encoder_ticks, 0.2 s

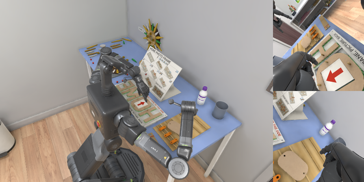R joints 71 75 -42 123 89 -81 18, 402 -288 186, 0 0 -100, 88 47 0, 67, tips 15 -9 124, 15 102 125, 6 43 74, -10 41 66, -22 39 59. L joints 108 58 -105 133 99 -45 -21, 329 98 82, 14 -2 -99, -1 100 -2, 56, tips 15 2 124, 15 -95 125, 6 -44 74, -10 -40 66, -21 -39 60. Torso joints 275. Base. Camera -253 -777 1068, 39 65 -66, 86 -51 0
2861,2906,1574,3445,3065,1132,2250,67,15,-9,124,15,102,125,6,43,74,-10,41,66,-22,39,59,3271,2705,858,3557,3176,1542,1814,56,15,2,124,15,-95,125,6,-44,74,-10,-40,66,-21,-39,60,275,0,0,2048

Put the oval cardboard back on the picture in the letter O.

2806,2902,1541,3483,2976,1183,2322,68,15,-9,124,15,103,125,6,44,74,-10,41,66,-21,39,59,3271,2705,858,3557,3176,1542,1814,56,15,2,124,15,-96,125,6,-44,74,-10,-40,66,-21,-39,60,275,0,0,2048
